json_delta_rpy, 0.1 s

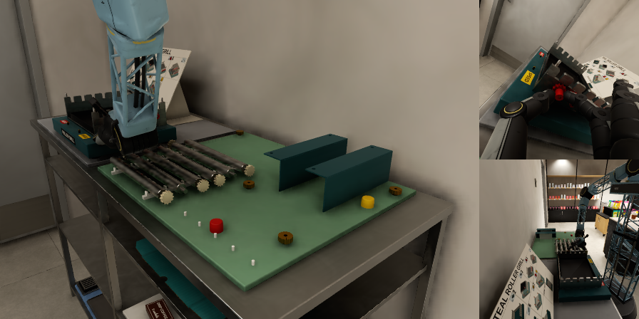R 475 -21 102, 50 85 -16, 75 -33 57, 12, tips 0 -18 176, 30 106 172, 0 17 178, -30 103 174. Base. Camera -227 -853 384, 81 47 -36, 50 -86 0

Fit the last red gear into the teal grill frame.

{"arm": {"thumb": {"thumb_x": 0.0, "thumb_y": -1.1, "thumb_z": 0.5}, "middle": {"middle_x": 0.0, "middle_y": 1.7, "middle_z": 0.6}}}
